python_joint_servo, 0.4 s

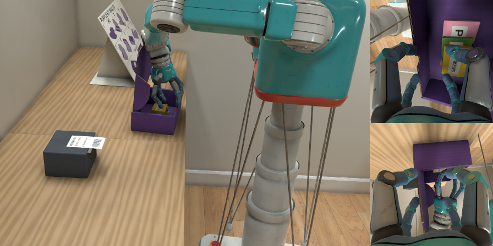R joints 54 60 -65 95 -58 52 70, 450 -164 921, -5 75 -66, -68 46 58, 62, tips 0 -37 123, 38 0 123, 0 38 123, -39 0 123. L joints 94 15 -104 77 -62 65 114, 378 -8 869, -28 0 -96, 68 71 -20, 62, tips 0 38 123, 38 0 123, 0 -37 123, -38 0 123. Torso joints 479. Base. Camera 210 1267 1433, 8 -89 -45, -99 -12 6
right.servo_j([0.942, 1.043, -1.136, 1.658, -1.015, 0.899, 1.228])
right.gripper.move(0.062)
right.move_thumb(0.000, -0.037, 0.123)
right.move_index(0.038, 0.000, 0.123)
right.move_middle(0.000, 0.038, 0.123)
right.move_ring(-0.039, 0.000, 0.123)
left.servo_j([1.640, 0.256, -1.817, 1.344, -1.088, 1.127, 1.994])
left.gripper.move(0.062)
left.move_thumb(0.000, 0.038, 0.123)
left.move_index(0.038, 0.000, 0.123)
left.move_middle(0.000, -0.037, 0.123)
left.move_ring(-0.038, 0.000, 0.123)
torso.move(0.479)
base.move(0.000, 0.000, 0.000)

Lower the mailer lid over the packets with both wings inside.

right.servo_j([1.041, 0.983, -1.261, 1.754, -1.200, 0.821, 1.477])
right.move_thumb(0.000, -0.038, 0.123)
right.move_middle(0.000, 0.039, 0.124)
right.move_ring(-0.038, 0.000, 0.123)
left.servo_j([1.631, 0.249, -1.837, 1.354, -1.116, 1.092, 2.016])
left.gripper.move(0.063)
left.move_thumb(0.000, 0.038, 0.124)
left.move_index(0.037, 0.000, 0.125)
left.move_middle(0.000, -0.039, 0.125)
left.move_ring(-0.038, 0.000, 0.124)
